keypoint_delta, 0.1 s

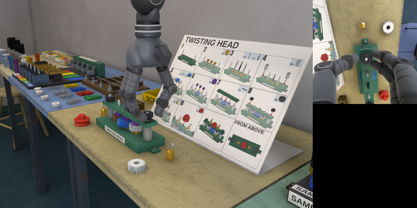R -17 233 661, 1 100 -1, -88 0 -48, 30, tips 0 -27 177, 15 25 178, -15 26 178. Base. Camera 334, 0 31 95, 100 0 0

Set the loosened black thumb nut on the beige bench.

R500499499488501498514500503t500504499i500496499m500496499 B500500500
